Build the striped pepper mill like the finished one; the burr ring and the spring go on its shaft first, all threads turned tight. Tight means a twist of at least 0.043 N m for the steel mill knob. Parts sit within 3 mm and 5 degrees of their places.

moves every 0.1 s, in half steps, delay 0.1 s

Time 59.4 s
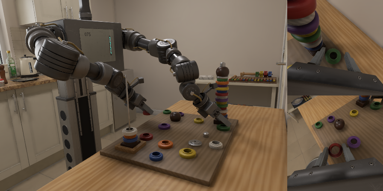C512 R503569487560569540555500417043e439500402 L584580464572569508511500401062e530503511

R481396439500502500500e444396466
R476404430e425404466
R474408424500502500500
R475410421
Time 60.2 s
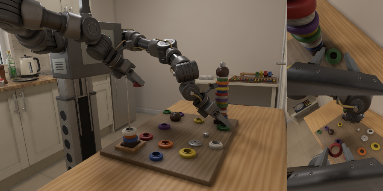C512 R494531461561569539554500416043e409466391 L584580464572569508511500401062e530503511

R473428411
R470442406
R471466407
R476488423
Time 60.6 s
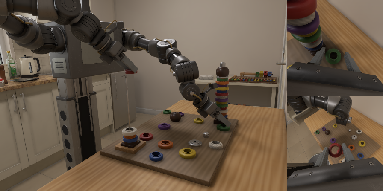C512 R489516443561569538553500415043e390460391 L584580464572569508511500401062e530503511

R486500455
hold
hold
hold
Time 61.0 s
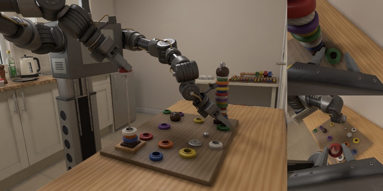C512 R485515433561569538553500415043e382462391 L584580464572569508511500401062e530503511

R500500500500502500500
hold
R500500500 L500500500
hold
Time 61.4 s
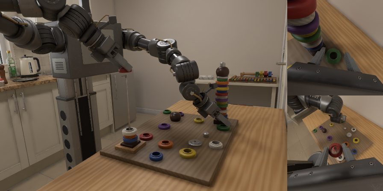C512 R486515433561569538552500415043e382462391 L584580464572569508511500401062e530503511

hold
hold
R501500502
hold
hold
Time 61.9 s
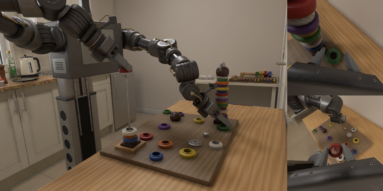C512 R486515433561569538552500415043e382462391 L584580464572569508511500401062e530503511

R500536500e503510498 L499512503
R500574500 L499522503500498500500
R500608500 L499526503
R499616498 L500520500
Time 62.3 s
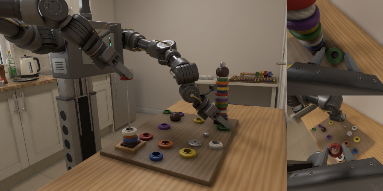C512 R486524433561570538552500415043e383464390 L584583464571569509512500401062e529505511

R499620498
R498620501e519558493 L498506501500500500460
R498620501 L501500502500500500460
R500618500 L501502502500502500460
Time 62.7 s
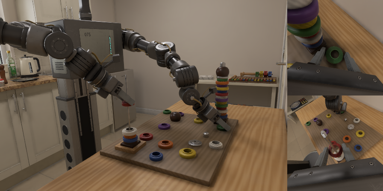C512 R486547433561569538553500415043e386476388 L584585464571569509512500401062e528507511

R499600498 L501500502500502500460
R500580500 L500500500500500500490
R498554501 L500500500500500500490
R498532501 L500496500500500500490
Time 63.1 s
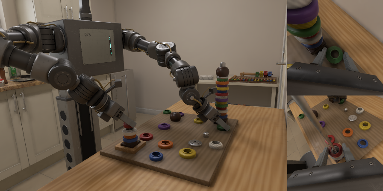C512 R486566433561569538553500415043e390488388 L584585464571569508512500401054e528507511

L498476501500502500500
R500506500498500501516 L494454499500506500500
R500506500499500503500 L484440493500516500500
L472438489500526500500
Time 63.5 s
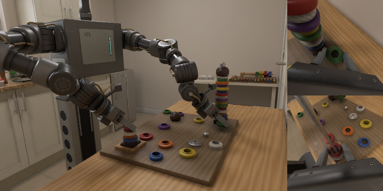C512 R486568433562569538552499415044e391490388 L583579464572569506508500400054e531503512

L462440484500532500500
L455444483500532500500e531438521
L456456485500528500500e514438508
L462470488501522502500e507444500
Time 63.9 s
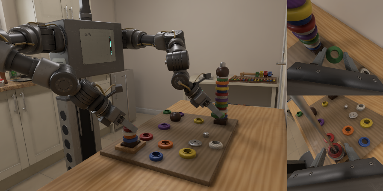C512 R486569433561570538552500415059e391490388 L576568461572569491488500401054e539492518

L479486492501512502500
hold
L500498500
hold
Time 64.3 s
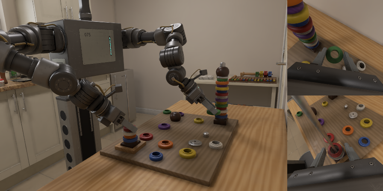C512 R486569433561570538552500415059e391490388 L572565460570570486480500402054e540485518

hold
hold
hold
R499500498
hold
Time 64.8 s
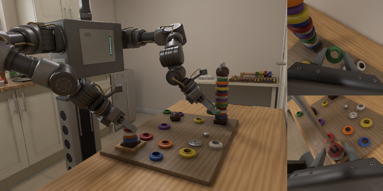C512 R486569433561570538552500415059e391490388 L572565460570570486480500402054e540485518

hold
hold
R472490482e469486500 L480486494500512500500e499470498
R445480461500500500510e433478502 L458472486500524500500e501452502
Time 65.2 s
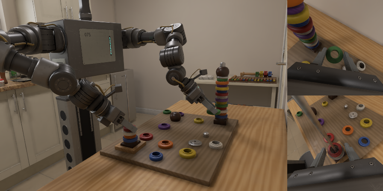C512 R486569433561570538552500415059e391490388 L572565460570570486480500402054e540485518

R422476438e405476507 L437454478500534500500e502442503
R415482428e401486512 L427448477500540500500
R426492426e417490514 L426446475500542500500
R445496438e439494512 L428448474500542500500
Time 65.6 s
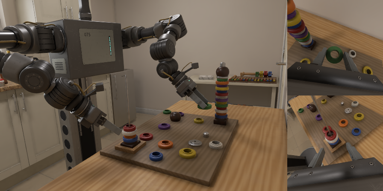C512 R471565420561570537552500415069e375486389 L559556456565569469458500409054e541475519

R469498461e468494506 L428448474500542500500
L426450475500542500500
L425448474500542500500
L425446474501542502500
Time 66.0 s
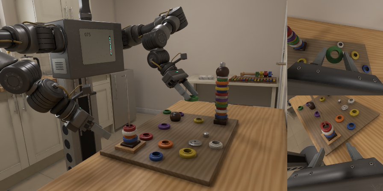C512 R465565413561570538552500415069e367485391 L545546450554569452434500425054e541466522

L423448475501544502500
L426448475500542500500
L424448476500542500500
L423446475498542501500
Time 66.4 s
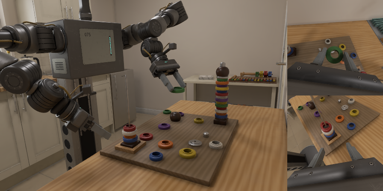C512 R465565414561570538552500415069e367485391 L530536445539569439415501447054e542459525

L423446475499544503500
L426448475500544500500e503474517
L424448476500544500500e497472511
L421448476500542500500
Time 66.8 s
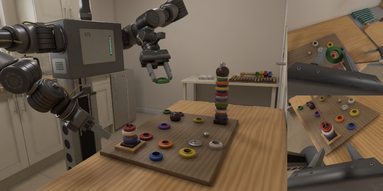C512 R465565414561570538552500415069e367485391 L515526441519570431403501474054e543454528

L421452476501542502500
L418456473501542502500
L416464474498542501500
L416474474498540501500
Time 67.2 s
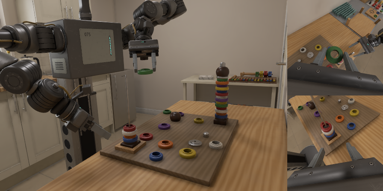C512 R465565414561570538552500415069e367485391 L499516435498570429400500502054e541450529

L421488476500534500500
L434498480500522500500
L457502487500512500500
hold
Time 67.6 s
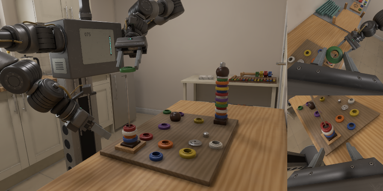C512 R465565414561570538552500415069e367485391 L484514431484570430403500522054e538451524

hold
R501500502
hold
hold
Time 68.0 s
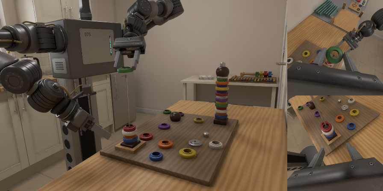C512 R465565414561570538552500415069e367485391 L484514431483570430403500523054e537451523

L500534500
L500570500e509546488
L501602502e510568482
L503610501e510576482
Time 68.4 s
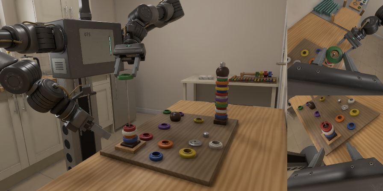C512 R465565414561570538552500415069e367485391 L484523431484570430403500523054e538455522

L501614502e508582483
L498610501
L499612503
L501608502
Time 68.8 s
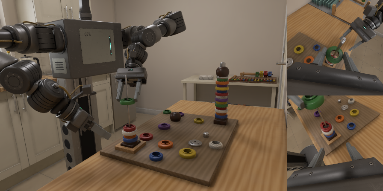C512 R465565414561570538552500415069e367485391 L484545431484570430403500523054e539471518

L501594502
L500574500
L500548500
L501528502
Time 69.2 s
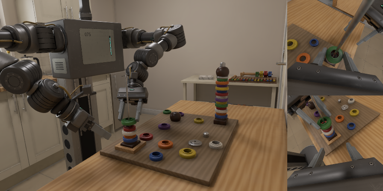C512 R465565414561570538552500415069e367485391 L484562431484570430403500523054e539486517

L501512502
L501504502500500500516
hold
hold
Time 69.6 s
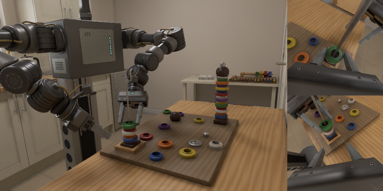C512 R465565414561570538552500415069e367485391 L484565431483570430403500523063e539489517

hold
hold
hold
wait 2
L511492529
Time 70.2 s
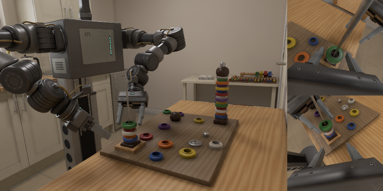C512 R465565414561570538552500415069e367485391 L484565431484570430403500523070e539489517

L527484559500500500490e542480542
L555488581e561480568
L576500582e566490584
L593514574500498500500e565506594
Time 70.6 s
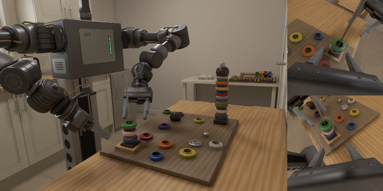C512 R465565414561570538552500415069e367485391 L491563442484570430403501523063e546487524

L598520567e561512599
L600526563501498502500e551514598
L602524562e545512599
L603526561500498500500e538510596
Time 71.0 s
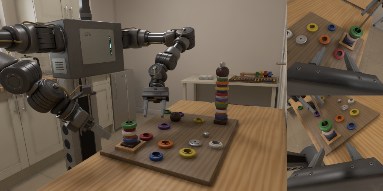C512 R465565414561570538552500415069e367485391 L510567455484570430402500522060e558488543

L603528564e532510593
L603526561500498500500e526508592
L602524559e519508584
L601524560500498500500e514506580
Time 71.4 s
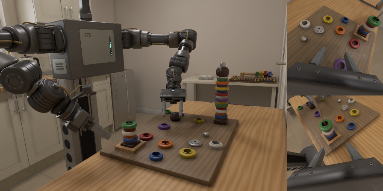C512 R465565414561570538552500415069e367486391 L530572467485570430402500521060e564490562

L602526562e510506574
L602526562500498500500e507504569
L600526558
L584522549500498500500
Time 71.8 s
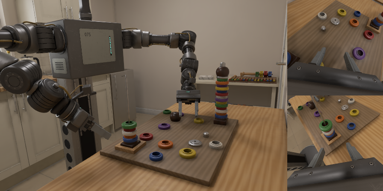C512 R465565414561570538552500415069e367485391 L550577479486570430402500520060e567491577

L564516538
L538510524
L519504512
hold
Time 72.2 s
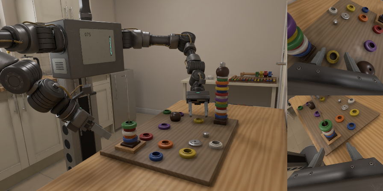C512 R465565414561570538552500415069e367485391 L562580486486570430402500519060e567492585

hold
hold
L500500500
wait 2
L500512500
L499522503500498500500
L499526503
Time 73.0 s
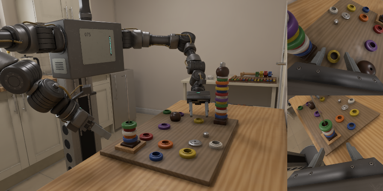C512 R465565414561570538552500415069e367485391 L562581486486570430402500519060e567493585

L501520502
L500512500e498518504
L500506500500500500460e497518511
L500502500500500500460e498510508
